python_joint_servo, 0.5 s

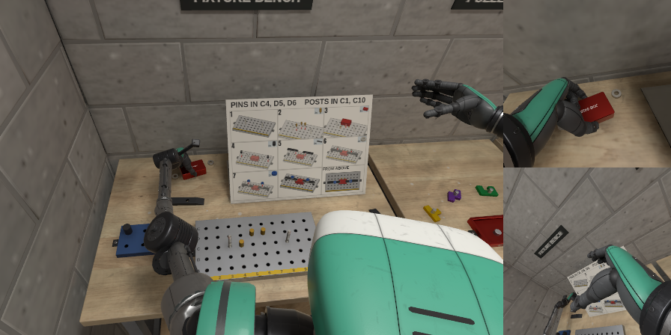R joints 64 59 -19 103 -79 54 -111, 522 -196 505, 12 98 -17, 99 -12 4, 96, tips 15 -12 123, 21 106 124, 4 106 125, -13 107 122, -28 104 102. L joints 68 32 -42 26 67 -43 13, 718 417 27, 18 -37 -91, -90 -44 0, 33, tips 15 -12 125, 13 -77 125, 6 -43 69, -10 -40 62, -21 -40 56. Torso joints 302. Base. Camera -111 177 888, 70 1 -71, 6 -100 4
right.servo_j([1.110, 1.038, -0.331, 1.791, -1.375, 0.940, -1.940])
right.gripper.move(0.096)
right.move_thumb(0.015, -0.012, 0.123)
right.move_index(0.021, 0.106, 0.124)
right.move_middle(0.004, 0.106, 0.125)
right.move_ring(-0.013, 0.107, 0.122)
right.move_little(-0.028, 0.104, 0.102)
left.servo_j([1.193, 0.557, -0.734, 0.450, 1.171, -0.751, 0.235])
left.gripper.move(0.033)
left.move_thumb(0.015, -0.012, 0.125)
left.move_index(0.013, -0.077, 0.125)
left.move_middle(0.006, -0.043, 0.069)
left.move_ring(-0.010, -0.040, 0.062)
left.move_little(-0.021, -0.040, 0.056)
torso.move(0.302)
base.move(0.000, 0.000, 0.000)

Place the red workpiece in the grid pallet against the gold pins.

right.servo_j([1.107, 1.041, -0.329, 1.795, -1.374, 0.939, -1.938])
left.servo_j([1.044, 0.775, -0.735, 0.920, 1.126, -0.862, 0.476])
left.gripper.move(0.018)
left.move_thumb(0.017, -0.045, 0.118)
left.move_index(0.018, -0.044, 0.116)
left.move_middle(0.006, -0.043, 0.065)
left.move_ring(-0.010, -0.041, 0.057)
left.move_little(-0.021, -0.041, 0.053)
